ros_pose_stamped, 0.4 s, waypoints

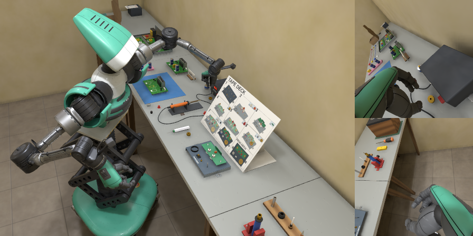R 362 -421 201, 32 73 -61, 54 -66 -52, 15, tips 15 26 124, 15 68 125, 7 44 74, -10 41 66, -22 39 59. L 444 484 95, -1 1 -100, 56 -83 -1, 26, tips 15 -26 124, 24 -67 126, 7 -67 125, -10 -40 66, -22 -40 60. Base. Camera 782 -1163 1096, -25 76 -60, 95 32 2
right_pose: {position: {x: 0.3622, y: -0.4208, z: 0.2014}, orientation: {x: -0.873, y: -0.201, z: -0.263, w: 0.357}}
right_gripper: {position: 0.0151}
right_thumb: {thumb_x: 0.0155, thumb_y: 0.0258, thumb_z: 0.1241}
right_index: {index_x: 0.0152, index_y: 0.0681, index_z: 0.1252}
right_middle: {middle_x: 0.0067, middle_y: 0.0436, middle_z: 0.0742}
right_ring: {ring_x: -0.0098, ring_y: 0.0405, ring_z: 0.0656}
right_little: {little_x: -0.0218, little_y: 0.0391, little_z: 0.0591}
left_pose: {position: {x: 0.4443, y: 0.4839, z: 0.0951}, orientation: {x: -0.957, y: -0.290, z: 0.002, w: 0.005}}
left_gripper: {position: 0.0263}
left_thumb: {thumb_x: 0.0146, thumb_y: -0.0259, thumb_z: 0.1244}
left_index: {index_x: 0.0240, index_y: -0.0669, index_z: 0.1256}
left_middle: {middle_x: 0.0067, middle_y: -0.0674, middle_z: 0.1254}
left_ring: {ring_x: -0.0097, ring_y: -0.0400, ring_z: 0.0659}
left_little: {little_x: -0.0216, little_y: -0.0395, little_z: 0.0596}
base: {forward: 0.0000, left: 0.0000, turn_left: 0.000}

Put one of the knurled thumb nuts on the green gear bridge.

right_pose: {position: {x: 0.3617, y: -0.4207, z: 0.2011}, orientation: {x: -0.873, y: -0.201, z: -0.263, w: 0.358}}
right_gripper: {position: 0.0155}
right_thumb: {thumb_x: 0.0156, thumb_y: 0.0257, thumb_z: 0.1242}
right_index: {index_x: 0.0152, index_y: 0.0679, index_z: 0.1251}
right_middle: {middle_x: 0.0067, middle_y: 0.0437, middle_z: 0.0745}
right_ring: {ring_x: -0.0099, ring_y: 0.0407, ring_z: 0.0653}
right_little: {little_x: -0.0216, little_y: 0.0391, little_z: 0.0592}
left_pose: {position: {x: 0.4512, y: 0.4870, z: 0.0142}, orientation: {x: -0.948, y: -0.320, z: -0.003, w: 0.009}}
left_gripper: {position: 0.0262}
left_ring: {ring_x: -0.0097, ring_y: -0.0399, ring_z: 0.0658}
left_little: {little_x: -0.0213, little_y: -0.0396, little_z: 0.0589}
base: {forward: 0.0001, left: 0.0000, turn_left: 0.000}
